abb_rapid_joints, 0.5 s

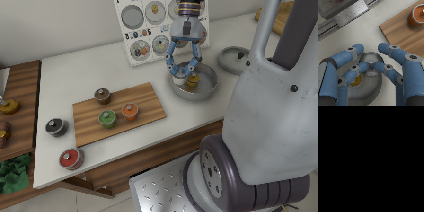R joints 13 13 122 8 71 -77, 626 -42 137, -38 22 -90, 50 86 0, 23, tips 18 -19 147, 18 20 146, -18 12 144, -18 -12 144. Torso joints 332. Camera 304 163 472, 53 -21 -82, -37 -93 0
MoveAbsJ [13.3,12.5,122.0,7.9,71.0,-77.3], vmax, fine, tool0;
g_MoveTo 23.4;
Set_thumb [18.4,-19.5,146.7];
Set_index [18.4,20.0,146.5];
Set_middle [-18.4,12.2,144.0];
Set_ring [-18.4,-11.9,144.2];
Set_torso [331.7];

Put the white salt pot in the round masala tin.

MoveAbsJ [22.0,23.1,106.8,3.4,76.1,-83.4], vmax, fine, tool0;
g_MoveTo 23.0;
Set_thumb [18.4,-19.6,146.7];
Set_index [18.4,19.9,146.1];
Set_middle [-18.4,-4.2,136.5];
Set_ring [-18.4,4.9,136.4];
